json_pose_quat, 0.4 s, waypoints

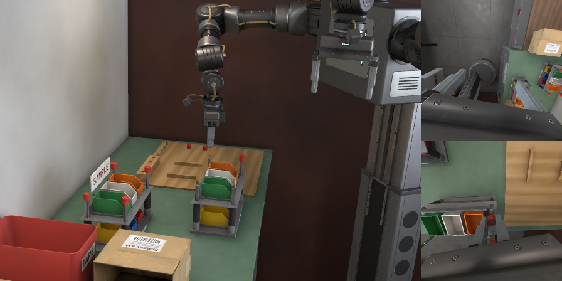R 455 -258 214, 0 1 -100, -34 -94 -1, 17. L 400 369 546, 0 0 -100, 76 -65 0, 110. Base. Camera 1140 1410 840, -36 -87 -33, -93 37 4
{"right": {"position": [0.455, -0.258, 0.214], "rotation": [0.004, -0.985, 0.172, 0.002], "gripper": 0.017}, "left": {"position": [0.400, 0.369, 0.546], "rotation": [0.001, -0.907, -0.420, 0.001], "gripper": 0.110}, "base": [0.000, 0.000, 0.000]}

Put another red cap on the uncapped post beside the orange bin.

{"right": {"position": [0.455, -0.257, 0.191], "rotation": [0.003, -0.985, 0.173, 0.002], "gripper": 0.000}, "left": {"position": [0.401, 0.370, 0.546], "rotation": [0.001, -0.910, -0.414, 0.000]}, "base": [0.000, 0.000, -0.001]}
